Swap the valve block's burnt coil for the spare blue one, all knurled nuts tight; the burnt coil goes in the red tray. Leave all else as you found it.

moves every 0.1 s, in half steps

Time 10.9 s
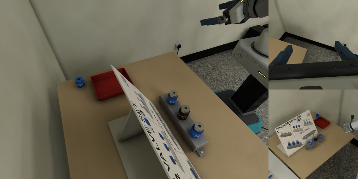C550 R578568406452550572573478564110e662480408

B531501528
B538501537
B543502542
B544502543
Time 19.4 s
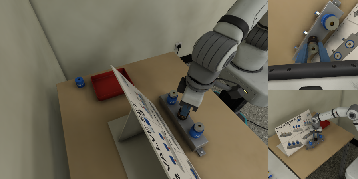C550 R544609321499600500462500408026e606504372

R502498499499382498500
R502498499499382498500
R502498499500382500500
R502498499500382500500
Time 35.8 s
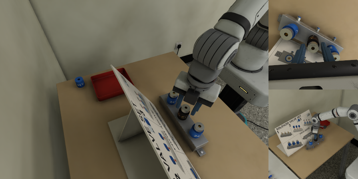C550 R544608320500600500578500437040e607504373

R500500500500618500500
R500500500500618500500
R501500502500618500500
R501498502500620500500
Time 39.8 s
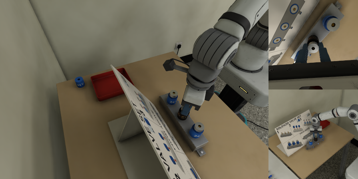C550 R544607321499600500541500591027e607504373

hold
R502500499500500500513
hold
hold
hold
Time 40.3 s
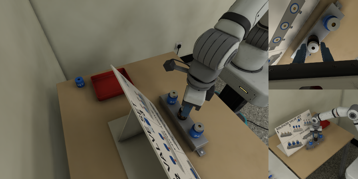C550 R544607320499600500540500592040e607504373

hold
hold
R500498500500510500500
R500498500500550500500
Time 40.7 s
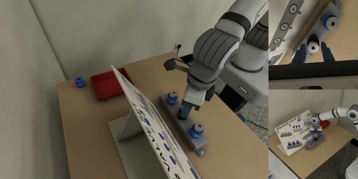C550 R544607320500600500548500588040e607504373

R501500502500594500500
R501500502500614500500
R500500500500618500500
R500500500500618500500
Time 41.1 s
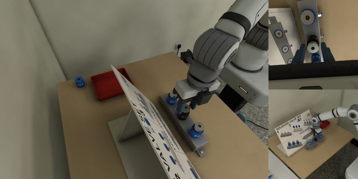C550 R544607321500600500594500533040e607504373

R500500500500618500500
R500498500500618500500
R500498500500618500500
R500500500500618500500
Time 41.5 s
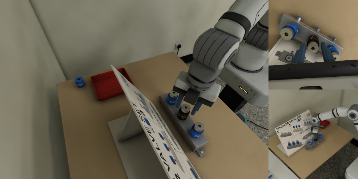C550 R544607321500600500578500438040e607504373

R500500500500618500500
R500500500500618500500
R500500500500618500500
R500500500500618500500
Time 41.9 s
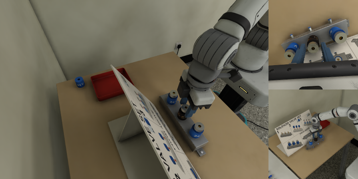C550 R544607320500600500500500400040e607504373

R500498500500618500500
R501498502500618500500
R501500502500618500500
R500500500501618502500
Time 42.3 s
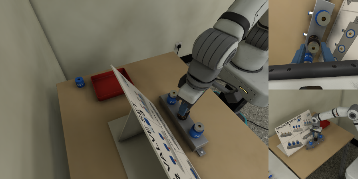C550 R544607321500600500422500437040e606504373

R500500500501618502500
R502500499500618500500
R500500500498618501500
R500500500501618502500
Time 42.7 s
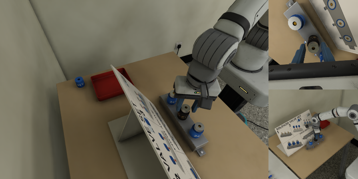C550 R544608321500600500402500522040e607504373

R500498500500610500460
R500498500500568500500
R500500500500524500500
hold
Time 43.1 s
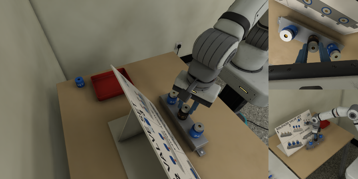C550 R544607321500600500420500560027e607504373

hold
hold
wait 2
R502500499500450500500
R502500499500400500500
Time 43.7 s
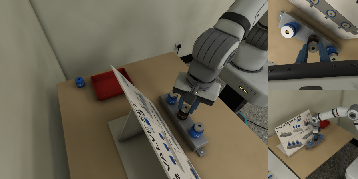C550 R544607321500600500407500537026e607504373

R502500499500384500500
R502500499500382500500
R502500499500380500500
R502500499499380498500
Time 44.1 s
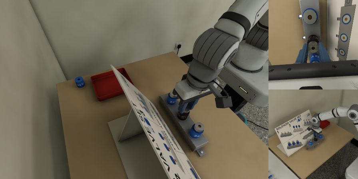C550 R544607321500600500408500462026e607504373

R502500499499380498500
R502498499500380500500
R502498499500380500500
R502498499499382498500
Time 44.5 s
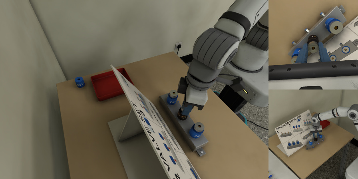C550 R544607321499600500483500401026e607504373

R502498499501382497500
R503498501500380500500
R503498501500380500500
R503498501502382499500
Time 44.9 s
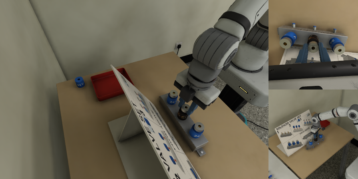C550 R544607320500600500567500426026e607504373

R503498501502382499500
R503498501500382500500
R503498501500382500500
R503498501502382499500
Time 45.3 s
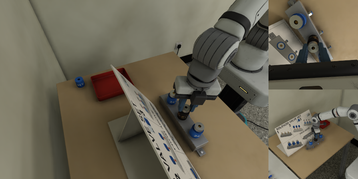C550 R544607320500600500600500506026e607504373

R503498501502382499500
R501498502500382500500
R501498502500382500500
R501498502500382500500
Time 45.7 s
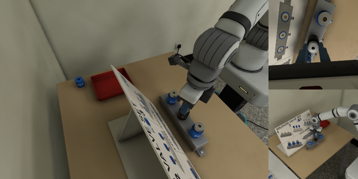C550 R544607320500600500558501581026e607504373

R501498502500380500500
R500496500502380499500
R500496500502382499500
R500496500500392500500
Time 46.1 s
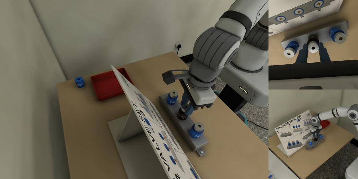C550 R544607320500600500473499596026e607504373

R500490500498432501500
R500484500500476500500
R500486500
R500490500
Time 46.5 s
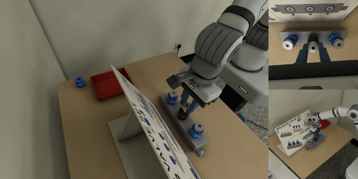C550 R544604320500600500454500589026e608503373

hold
hold
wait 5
R505490502
R515480507
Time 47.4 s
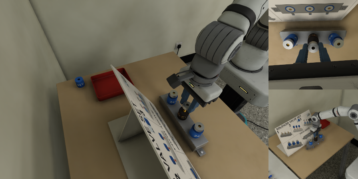C550 R544603321500600500454500589026e608503374

R539482519
R562496528500502500500
R572516532
R569536529499502498500
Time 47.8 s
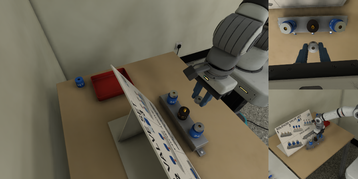C550 R556602326499600500455500589026e617497379

R544562520
R521580509
R507586502
R503578501
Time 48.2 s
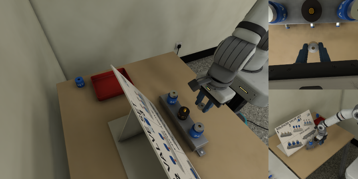C550 R563619328500600500456500590026e614499376

R501556502
R500532500
R500512500
hold
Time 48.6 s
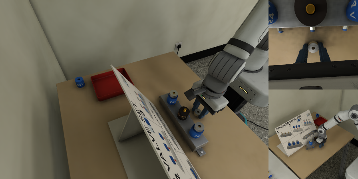C550 R563627328500600500456500590026e610502373

R500500500
hold
R500500500500500500524
hold
hold
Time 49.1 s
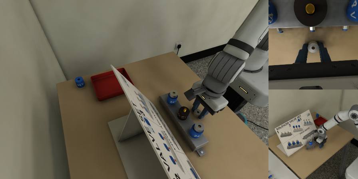C550 R563627329500600500456500590033e610502373

hold
hold
hold
hold
hold
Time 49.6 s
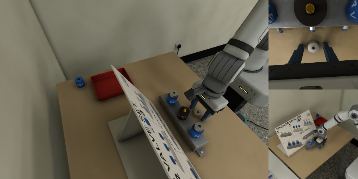C550 R563627329500600500456500590050e610502373

R500484500
R500468500
R495448498496500506500
R484436491492498514504
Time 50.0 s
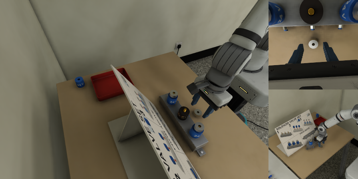C550 R562619328497600498456501590050e614500376

R470444488485494523500
R459460481480492531500
R452468480477492536500
R452468480478492538500
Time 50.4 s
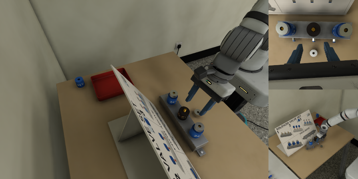C550 R552610324474595483450502587054e620496382

R457478482483492534500
R464492484487494527500
R470516484491496516500
R475536486497498508500
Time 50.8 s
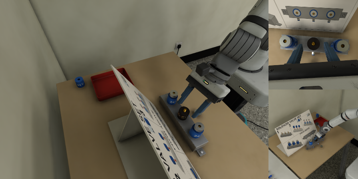C550 R546609321460588474447500585054e620495383

R481540488
R486530492501500502460
R495514498500500500460
R500504500498500501460
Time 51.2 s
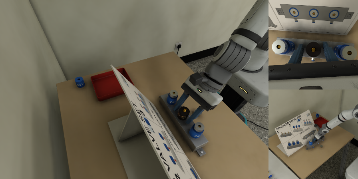C550 R542616319459587474446500584045e615498378

R500500500498502501460
R500498500500500500460
hold
hold
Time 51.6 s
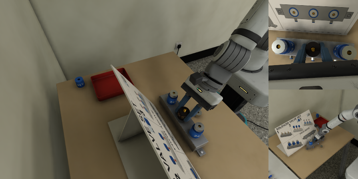C550 R542616319459587474446500584033e615498378

hold
hold
R500500500
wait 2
R500484500
R500464500
R500446500
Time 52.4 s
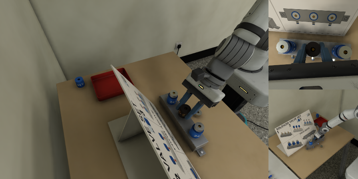C550 R542611319459587474446500584033e617497380

R500436500
R498434505500502500500
R491440516500506500500
R474462540500510500500
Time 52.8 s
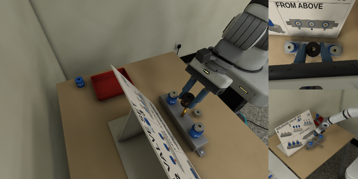C550 R541598322458587475449500586033e623494386

R458484563500516500500
R440502583500522500500
R429510593500524500500
R417516591502526499500
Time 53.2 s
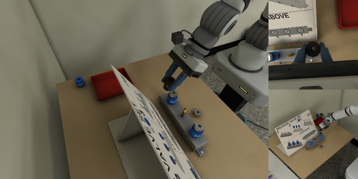C550 R530598338455587480461501592033e621494390

R410518585503526501500
R405524577501522502500
R400526568501520502500
R394530558501518502500
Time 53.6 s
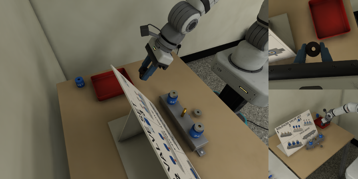C550 R510603355453587489477500597033e608498391

R389534546501516502500
R392534537500514500500
R402532529500510500500
R427522517501506502500
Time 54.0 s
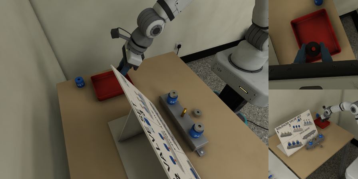C550 R485611365452588494488500599033e590508390

R455514511501504502500
R480504503
R494502500
hold
hold
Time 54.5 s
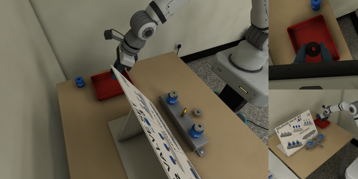C550 R481612366451587495489500599033e585512390

hold
R500514500
R500530500
R500546500
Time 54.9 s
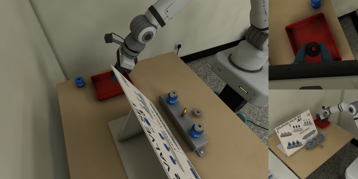C550 R480616366451587495489500599033e584513389

R502552499
R500542500
R500526500
hold
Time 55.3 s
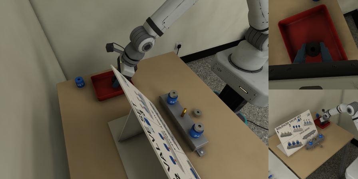C550 R481624366451587495489500599033e580516388

hold
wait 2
R500500500500500500519
hold
hold
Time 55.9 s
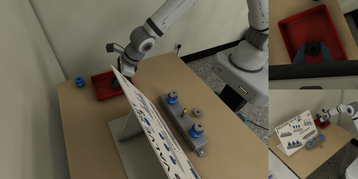C550 R481624366451587495489500599039e580517388

hold
hold
hold
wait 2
R504482500
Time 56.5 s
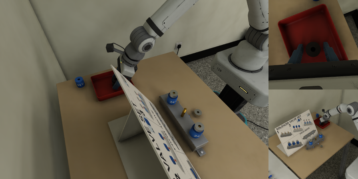C550 R481624366451587495489500599052e580517388

R507462502
R511438502
R508426503500502500508
R485440501500504500500
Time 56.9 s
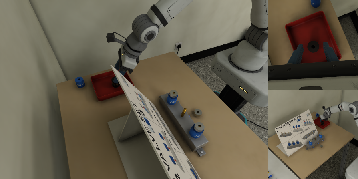C550 R482612366451587495490500599052e586511390

R455466500499506498500
R416496500501510497500
R390510499501514497500
R383520497499514498500
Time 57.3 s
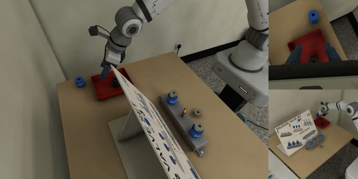C550 R466609366453588499497500600060e576520388

R390518499499512498500
R419512501500510500500
R449508500501506502500
R475502501
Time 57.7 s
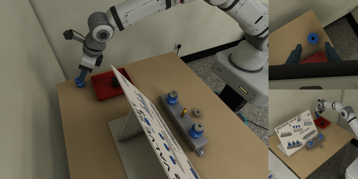C550 R448612366454589502504500600060e563538386

hold
R500500500
hold
hold
hold
